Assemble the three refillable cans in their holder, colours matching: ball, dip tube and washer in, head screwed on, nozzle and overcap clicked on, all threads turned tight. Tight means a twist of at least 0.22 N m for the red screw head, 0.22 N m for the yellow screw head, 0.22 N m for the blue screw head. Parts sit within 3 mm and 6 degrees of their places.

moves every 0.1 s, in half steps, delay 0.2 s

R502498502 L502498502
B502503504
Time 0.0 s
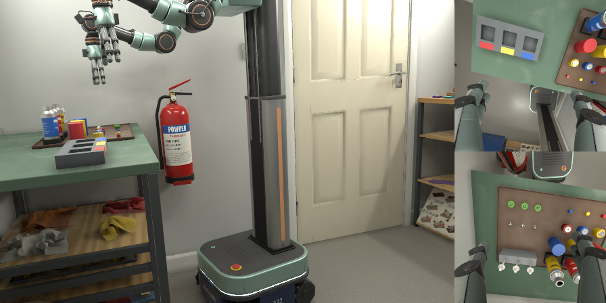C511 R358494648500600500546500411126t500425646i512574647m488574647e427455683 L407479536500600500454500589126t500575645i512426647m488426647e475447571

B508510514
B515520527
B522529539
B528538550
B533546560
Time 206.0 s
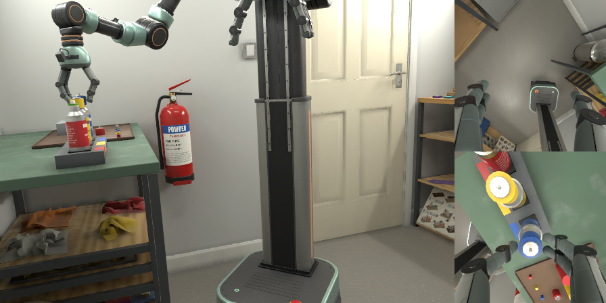C511 R386507524499600500401499487039t500471645i512527646m488528647e432456590 L518479429500600500412500547126t500575645i512426647m488426647e554447496

R500498502500390500500
R500498500500392500500
R500498500500390500500
R500498500502390500500
R502498500502390500500
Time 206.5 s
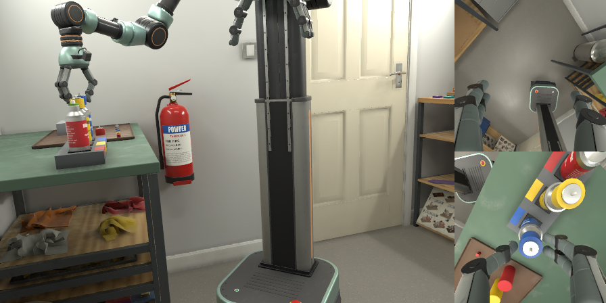C511 R385507524500600499469499405039t500471645i512527646m488528647e431455590 L518479429500600500412500547126t500575645i512426647m488426647e554447496

R502496500500390500500
R502496500500390500500
R502498500500390500500
R504498500500388500500
R504498500500388500500
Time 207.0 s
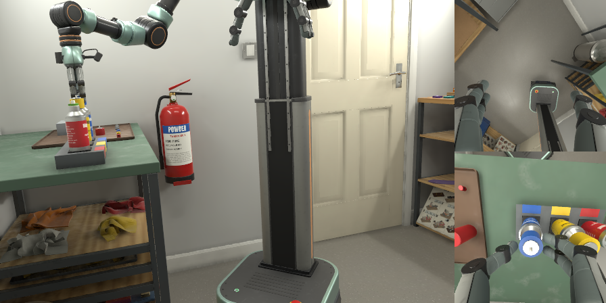C511 R385507524500600500557500418039t500471645i512527646m488528647e431455589 L518479429500600500412500547126t500575645i512426647m488426647e554447496

R504498500500390500500
R504498500500392500500
R504496502500392500500
R504496502500392500500
R504498502500390500500
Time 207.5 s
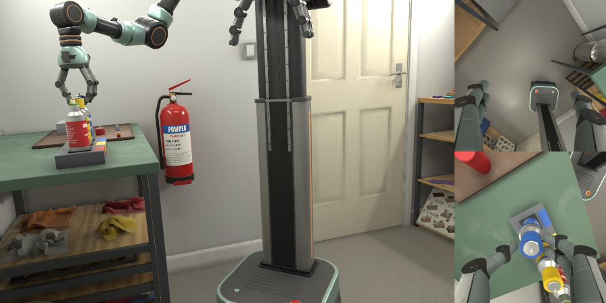C511 R386507523500600500600500507039t500471645i512527646m488528647e432455588 L518479429500600500412500547126t500575645i512426647m488426647e554447496

R504498502500414500500
R502498502500456500500
hold
hold
hold
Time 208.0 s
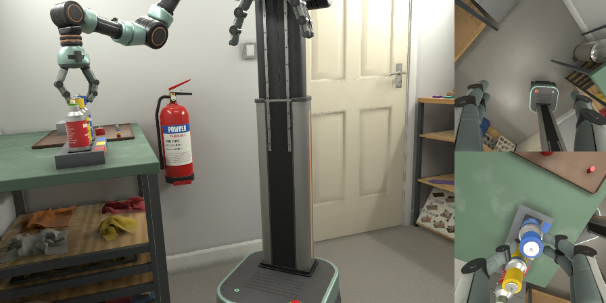C511 R386507523500600500572500570039t500471645i512527646m488528647e432455588 L518479429500600500412500547126t500575645i512426647m488426647e554447496

Rt500505500i500496500m500495500
hold
Rt500505500i500496500m500495500
Rt500505500i500496500m500495500
Rt500505500i500501500m500495500
Rt500501500i500499500m500499500
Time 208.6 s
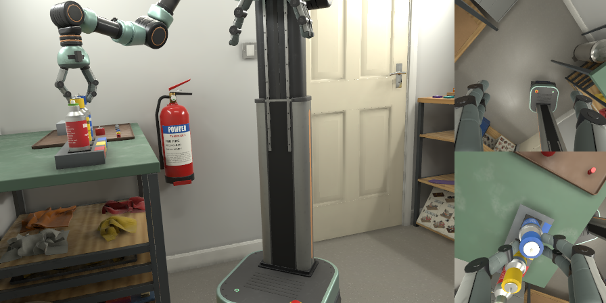C511 R386507523500600500572500570028t500478645i512524646m488522647e432455588 L518479429500600500412500547126t500575645i512426647m488426647e554447496

Rt500508497i500494498m500494498
Rt500514494i500487496m500489496
Ri500489497
Ri500489497m500488496
R502496502500522502500t500513495i500489497
R502496502500564502500t500514495i500488497
R502496502498594500500
R500496502498602500500t500515495m500488496
R500498502500602500500
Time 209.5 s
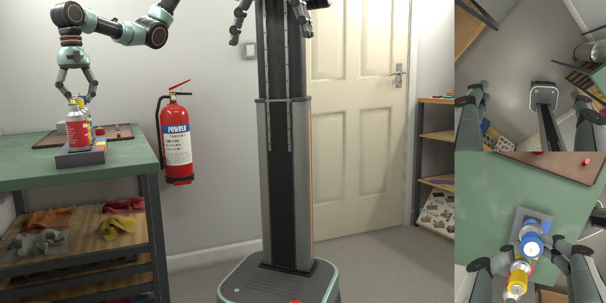C511 R386507523500600500590500544027t500478645i512523646m488522646e432455589 L518479429500600500412500547126t500575645i512426647m488426647e554447496

R500498502500606500500i500487497m500487496
R500496502500604500500t500516494
R500496504500606500500i500487496
R502498504500606502500t500517494
R502498504500604502500m500486496
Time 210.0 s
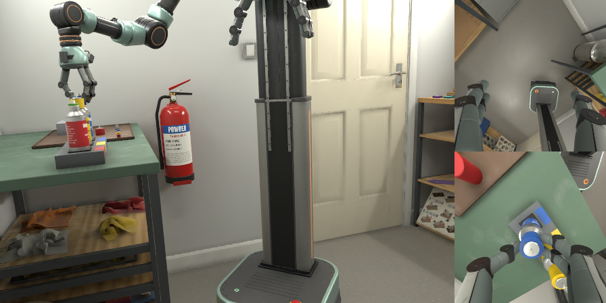C511 R385507523500600500587500451027t500478645i512523646m488521646e431455588 L518479429500600500412500547126t500575645i512426647m488426647e554447496

R502498504498604500500i500486496
R502498504498604500500
R502498504500606500500t500518493m500486495
R502498504500604500500t500519493m500485495
R504496502500604500500
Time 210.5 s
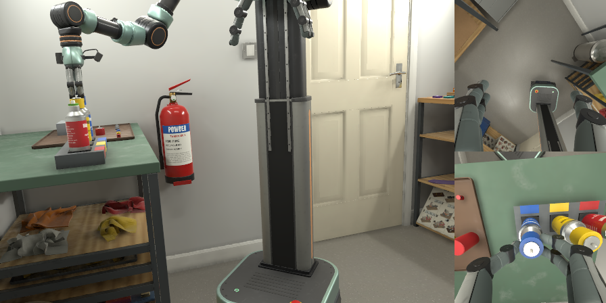C511 R385507524500600500499500400027t500478645i512523646m488521647e431455589 L518479429500600500412500547126t500575645i512426647m488426647e554447496

R504498502500604500500
R504498502500604500500
R504498502500602500500
R504498502500602502500
R504496502500604502500
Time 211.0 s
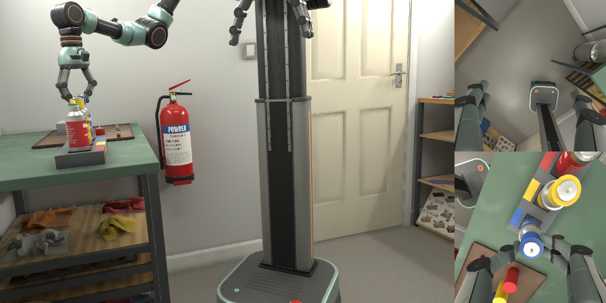C511 R386507524500600500423500437026t500478645i512523646m488521647e431455589 L518479429500600500412500547126t500575645i512426647m488426647e554447496

R504498502500606500500
R504498502498604500500
R504496500498602500500
R502496500500604500500
R502498500500604500500
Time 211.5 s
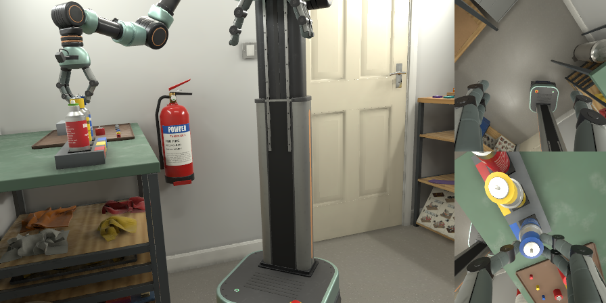C511 R386507524500600500404500528026t500478645i512523646m488521647e432456590 L518479429500600500412500547126t500575645i512426647m488426647e554447496

R504498500500606500500
R504498500500602500500
R502496500500602500500
R500496500500604500500
R500496500500606502500
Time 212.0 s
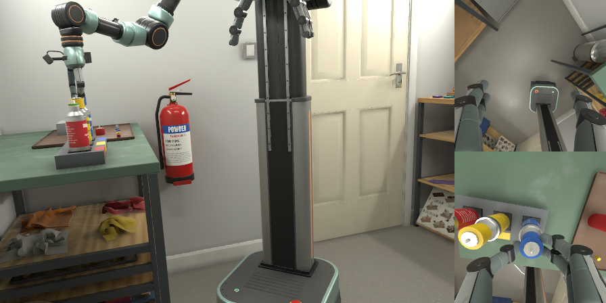C511 R386507523500600500477500597026t500478645i512523646m488521647e432456589 L518479429500600500412500547126t500575645i512426647m488426647e554447496

R502496500500582502500
R502496502498540500500
R502496502498512500500i500485495
hold
hold
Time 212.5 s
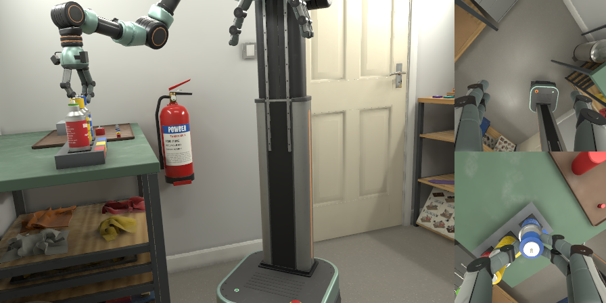C511 R386507523500600500534500594026t500478645i512523646m488521647e432455589 L518479429500600500412500547126t500575645i512426647m488426647e554447496

hold
hold
R504496500
hold
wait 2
R502496502500498500500t500510497i500492498m500492498
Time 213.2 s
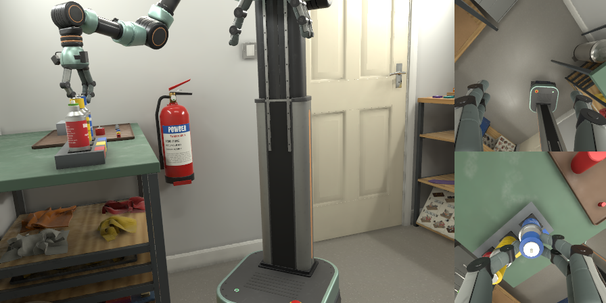C511 R386507523500600500534500594026t500478645i512523646m488521647e432456589 L518479429500600500412500547126t500575645i512426647m488426647e554447496

R502496502500494500500t500500499i500499500m500499500
R502496502500490500500t500499500i500502500m500502500
R502496502500482500500t500498500i500503500m500503500
R502496502500448500500t500497500i500504500m500504500
R504498504500412500500t500495500i500504500m500505500
R504498504500394500500i500502500
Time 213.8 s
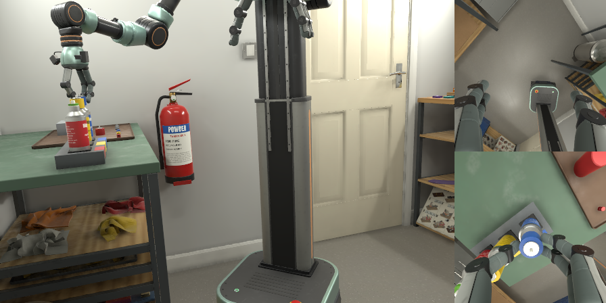C511 R386507523500600500521500598032t500476645i512526647m488524647e432455588 L518479429500600500412500547126t500575645i512426647m488426647e554447496

R502498504500392500500
R502498504500392500500
R502498504500390500500
R502498504500390500500
R502498504500390500500
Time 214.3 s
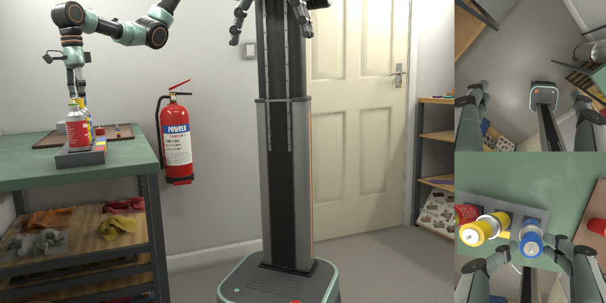C511 R386507524500600500430500572040t500471645i512528647m488528647e432456589 L518479429500600500412500547126t500575645i512426647m488426647e554447496

R500498504500390500500
R500496502500390500500
R500498502500388500500
R500498502500388500500
R500498502500392500500
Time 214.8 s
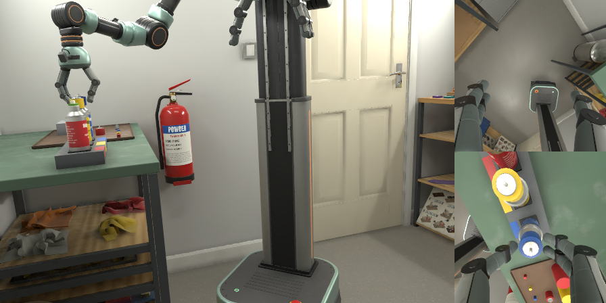C511 R386507524500600500403500477040t500471645i512528647m488528647e432455589 L518479429500600500412500547126t500575645i512426647m488426647e554447496

R500496500500390500500
R500496500500388500500
R502498500500388500500
R502498500500392500500
R502498500500390500500
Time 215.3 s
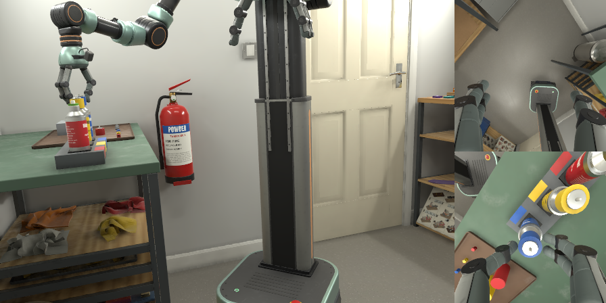C511 R385507524500600500480500402040t500471645i512528647m488528647e431455589 L518479429500600500412500547126t500575645i512426647m488426647e554447496

R502498500500390500500
R502498500500390500500
R502496500500392500500
R502496500500388500500
R504498500500388500500
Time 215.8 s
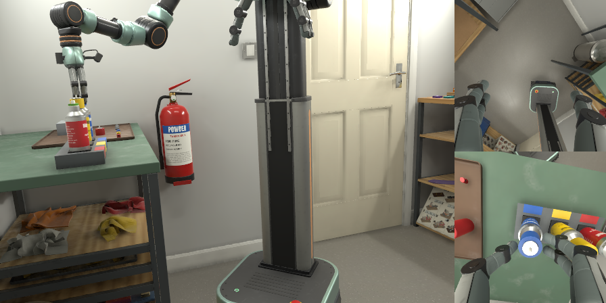C511 R385507523500600500573500432040t500471645i512528647m488528647e431455588 L518479429500600500412500547126t500575645i512426647m488426647e554447496

R504498502500392500500
R504498502500390502500
R504498502500390502500
R504498502500390500500
R504496502500398500500
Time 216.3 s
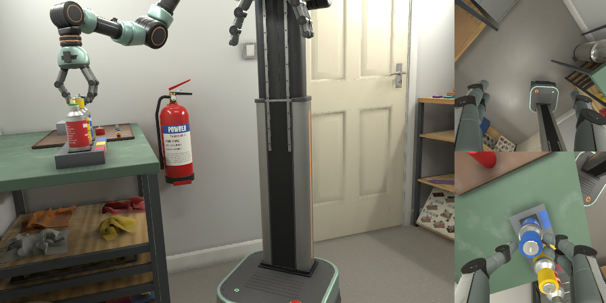C511 R386507523499600500598501518040t500471645i512528647m488528647e432455588 L518479429500600500412500547126t500575645i512426647m488426647e554447496

R502496502500434500500
R502498502
hold
hold
Rt500505500i500495500m500494500
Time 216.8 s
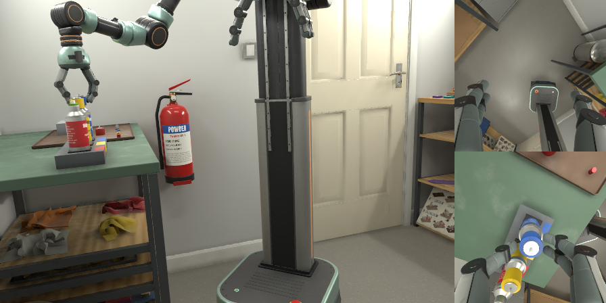C511 R386507523500600500571500570040t500471645i512528647m488528647e432455589 L518479429500600500412500547126t500575645i512426647m488426647e554447496

hold
Rt500505500i500495500m500494500
Rt500505500i500495500m500494500
Rt500502500i500499500m500494500
Ri500499499m500498499
Rt500508497i500493498m500494497
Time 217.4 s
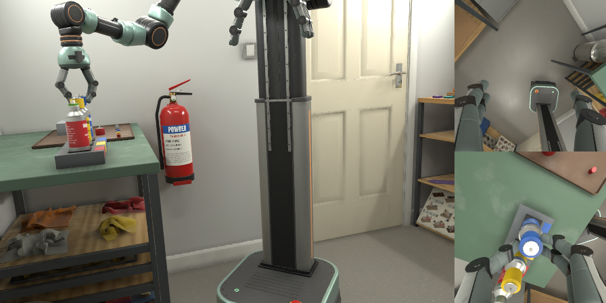C511 R386507523500600500572500570029t500476646i512524647m488521648e432455589 L518479429500600500412500547126t500575645i512426647m488426647e554447496

Rt500516494i500487496m500489495
Rt500517494i500486496m500487496
Rt500517494
R502496502500522500500m500487496
R502496502500564500500
R500496500500594500500t500517494i500486496
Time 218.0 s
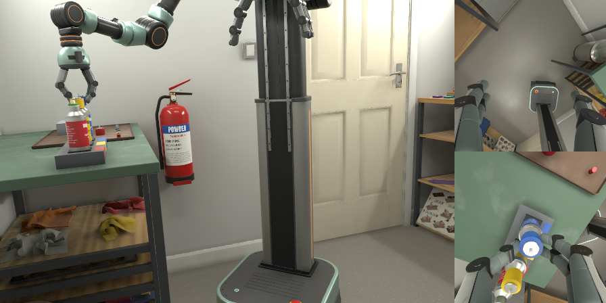C511 R386507523500600500576500565026t500478645i512522646m488520646e432455588 L518479429500600500412500547126t500575645i512426647m488426647e554447496

R500496500500602500500m500486495
R500496502500604502500t500518493
R500498504500604502500i500485495
R502498504498606500500m500485495
R502496504498602500500
